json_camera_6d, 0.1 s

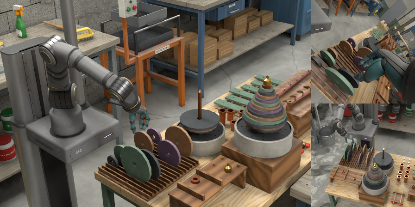R -62 90 1695, -2 92 40, 60 -30 74, 30, tips 12 18 104, 17 61 106, 3 61 105. Base. Camera 1089, -4 -88 -47
{"arm": {"position": [-0.062, 0.090, 1.695], "rotation": [-0.801, -0.254, 0.542, 0.598, -0.304, 0.741], "gripper": 0.030, "thumb": [0.012, 0.018, 0.104], "index": [0.017, 0.061, 0.106], "middle": [0.003, 0.061, 0.105]}, "base": [0.000, 0.000, 0.000]}

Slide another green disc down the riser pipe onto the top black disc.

{"arm": {"position": [-0.077, 0.121, 1.679], "rotation": [-0.736, -0.296, 0.609, 0.676, -0.366, 0.639], "gripper": 0.030, "thumb": [0.013, 0.017, 0.104], "index": [0.018, 0.061, 0.105], "middle": [0.003, 0.061, 0.105]}, "base": [0.000, 0.000, 0.000]}
